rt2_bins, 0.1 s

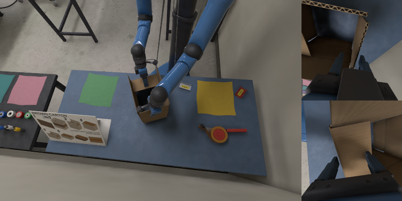R 448 -65 193, 27 22 -94, 73 59 35, 79. L 634 69 248, 10 -18 -98, 78 63 -3, 46. Base. Camera 833 208 1067, -29 -19 -94, -41 91 -6

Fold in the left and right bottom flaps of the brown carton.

0 128 128 128 128 128 128 42 127 128 130 128 130 127 112 128 128 128
